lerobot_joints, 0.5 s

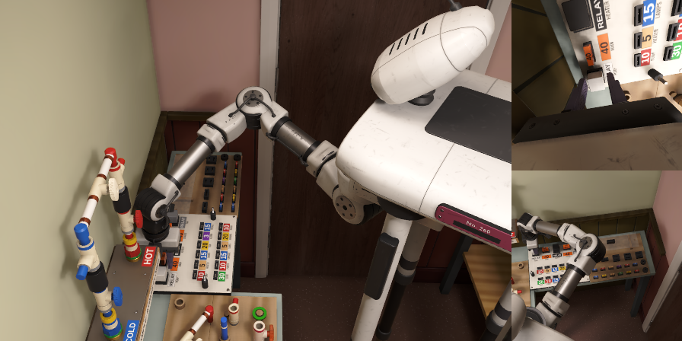R joints 15 104 -108 104 -80 69 142, 654 275 64, 0 0 -100, -84 -55 -1, 37. Torso joints 618. Base. Camera -33 845 1156, 42 -62 -66, -82 -57 1
{"j1.pos": 15.5, "j2.pos": 104.1, "j3.pos": -107.7, "j4.pos": 104.4, "j5.pos": -80.2, "j6.pos": 69.5, "j7.pos": 141.7, "grip.pos": 33, "t1.pos": 617.6, "forward.pos": 0.0, "left.pos": 0.0, "turn_left.pos": 0.0}

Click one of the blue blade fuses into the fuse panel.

{"j1.pos": 32.4, "j2.pos": 107.4, "j3.pos": -104.3, "j4.pos": 113.0, "j5.pos": -79.0, "j6.pos": 70.2, "j7.pos": 133.3, "grip.pos": 17, "t1.pos": 618.4, "forward.pos": 0.0, "left.pos": 0.1, "turn_left.pos": 0.0}
